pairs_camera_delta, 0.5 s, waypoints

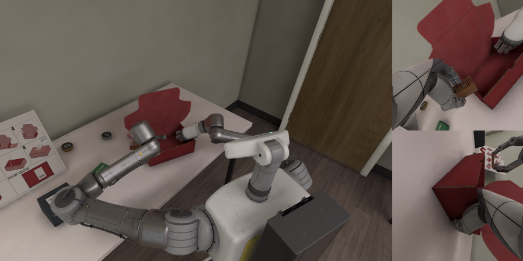R -66 37 1460, -35 15 92, -89 27 -38, 3, tips 17 42 133, 21 62 134, 7 62 134, -12 62 130. L -248 61 1232, -18 67 72, 22 74 -63, 39, tips 14 -24 134, 25 -77 135, 7 -80 136, -11 -71 131. Base. Camera 1748, 9 -78 -62

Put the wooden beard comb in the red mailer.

R: position x=+0 y=+0 z=+0 rotation rx=+0.1 ry=-0.2 rz=+0.4 grip=-3 thumb thumb_x=+0 thumb_y=+38 thumb_z=-22 index index_x=+1 index_y=-20 index_z=-9 middle middle_x=-1 middle_y=-11 middle_z=-5 ring ring_x=+0 ring_y=-5 ring_z=-2 | L: position x=+94 y=-56 z=+59 rotation rx=+3.2 ry=-8.5 rz=-7.5 grip=-14 thumb thumb_x=+1 thumb_y=-19 thumb_z=-4 index index_x=-1 index_y=+11 index_z=-3 middle middle_x=+0 middle_y=+9 middle_z=-3 ring ring_x=+0 ring_y=+0 ring_z=+0 | base forward=+0 left=+0 turn_left=+0.0
